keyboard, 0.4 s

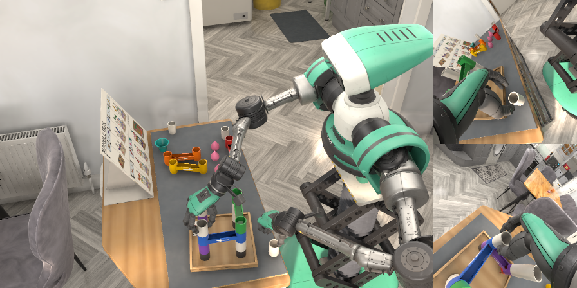R -83 1041 844, -2 100 0, -93 -2 -36, 30, tips 14 23 124, 24 68 125, 6 69 126, -10 43 56, -22 42 51. L 146 1118 860, 0 100 0, 35 0 -94, 46, tips 15 -16 124, 24 -77 125, 6 -78 125, -10 -41 66, -22 -39 59. Base. Camera 1942, -2 64 76, 100 4 0

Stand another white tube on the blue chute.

R> r11 z15 thumb 0 -7 0 index 0 8 0 middle 0 7 0 ring 0 -2 4 little 1 -2 4
